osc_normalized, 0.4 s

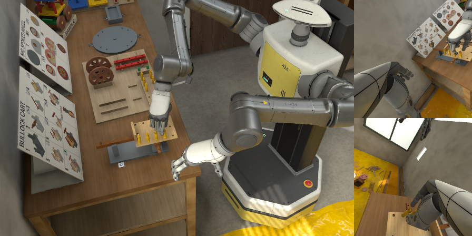R 657 15 148, 3 1 -100, 68 73 3, 12, tips 15 31 134, 16 70 135, 6 47 79, -11 44 70. L 689 321 292, 0 0 -100, -86 52 0, 104, tips 9 10 133, 25 -112 135, 7 -113 135, -11 -113 131. Base. Camera 996 826 1174, -29 -60 -74, -88 47 -3

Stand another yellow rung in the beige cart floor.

[-0.088, -0.413, 0.309, 0.000, 0.000, 0.000, 0.77, 0.000, 0.000, 0.000, 0.000, 0.000, 0.000, 0.000, 0.000, 0.000, 0.000, 0.000, 0.000, -0.001, 0.000, 0.000, 0.000, 0.000, 0.000, -1.00, 0.000, 0.000, 0.000, 0.000, 0.000, 0.000, 0.000, 0.000, 0.000, 0.000, 0.000, 0.000, 0.000, 0.000, 0.000]
